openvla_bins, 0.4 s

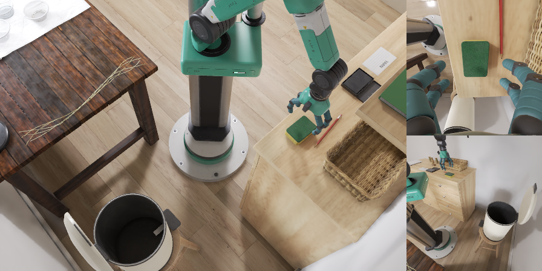R 345 -59 1251, 0 44 90, 65 69 -33, 92, tips 18 -54 147, 18 54 147, -18 54 147, -18 -53 147. Camera 2080, 0 -44 -90

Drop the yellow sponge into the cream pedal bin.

128 134 139 128 128 130 171 128 132 128 128 124 128 128 124 128 128 132 128
